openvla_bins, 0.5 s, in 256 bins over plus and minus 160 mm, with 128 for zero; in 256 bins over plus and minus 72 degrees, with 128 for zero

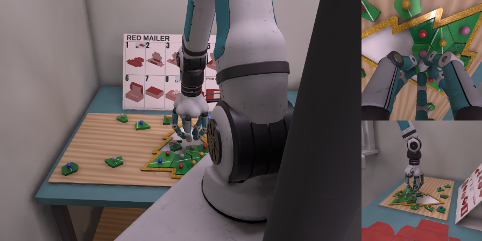R 30 44 950, 0 84 55, -73 37 -57, 20, tips 0 -18 147, 17 -6 146, 10 14 146, -11 15 147, -17 -6 147. Base. Camera 1412, 0 -84 -55

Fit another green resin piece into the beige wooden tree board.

90 110 134 128 128 128 40 128 128 128 128 128 128 128 128 128 128 128 129 128 128 128 128 128 128
